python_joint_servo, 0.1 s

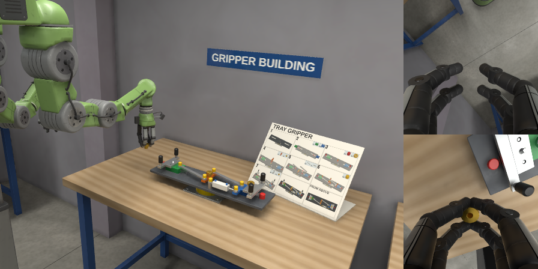R joints -11 9 58 37 133 131 -103, 572 -101 1007, 0 0 -100, -40 -92 0, 0, tips 19 -6 146, 18 5 147, -18 2 146, -18 -4 146. L joints 31 -8 49 78 106 164 41, 426 402 1010, 0 0 -100, -83 55 0, 23, tips 19 19 146, 18 -19 146, -18 -19 146, -18 18 146. Torso joints 836. Base. Camera -465 -1075 1534, 80 52 -32, 55 -83 4
right.servo_j([-0.192, 0.155, 1.010, 0.645, 2.318, 2.280, -1.799])
right.gripper.move(0.000)
right.move_thumb(0.019, -0.006, 0.146)
right.move_index(0.018, 0.005, 0.147)
right.move_middle(-0.018, 0.002, 0.146)
right.move_ring(-0.018, -0.004, 0.146)
left.servo_j([0.537, -0.141, 0.847, 1.357, 1.846, 2.862, 0.724])
left.gripper.move(0.023)
left.move_thumb(0.019, 0.019, 0.146)
left.move_index(0.018, -0.019, 0.146)
left.move_middle(-0.018, -0.019, 0.146)
left.move_ring(-0.018, 0.018, 0.146)
torso.move(0.836)
base.move(0.000, 0.000, 0.000)

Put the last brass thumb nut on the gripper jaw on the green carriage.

right.servo_j([-0.091, 0.204, 1.008, 0.563, 2.355, 2.221, -2.123])
right.move_thumb(0.019, 0.003, 0.142)
right.move_index(0.018, -0.009, 0.140)
right.move_middle(-0.018, -0.009, 0.140)
right.move_ring(-0.018, 0.009, 0.140)
left.move_index(0.018, -0.020, 0.146)
